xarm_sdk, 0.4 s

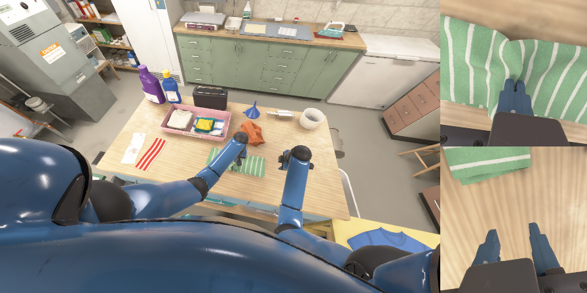R 511 -249 103, 25 0 -97, 97 -2 25, 41. L 520 4 40, 1 0 -100, -1 -100 0, 2. Base. Camera 98 14 851, 52 11 -85, 21 -98 0
right.set_servo_cartesian([510.6, -249.3, 103.3, 165.6, -0.2, 89.0])
right.set_gripper_position(370)
left.set_servo_cartesian([519.6, 3.9, 39.7, -179.7, -0.3, -0.4])
left.set_gripper_position(20)
base.move(0.0, 0.0, 0.0)

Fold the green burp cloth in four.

right.set_servo_cartesian([510.5, -249.2, 103.2, 165.6, -0.1, 88.9])
left.set_servo_cartesian([519.7, 4.6, 32.0, -179.8, -0.4, -0.4])
left.set_gripper_position(155)
base.move(0.0, 0.1, 0.0)
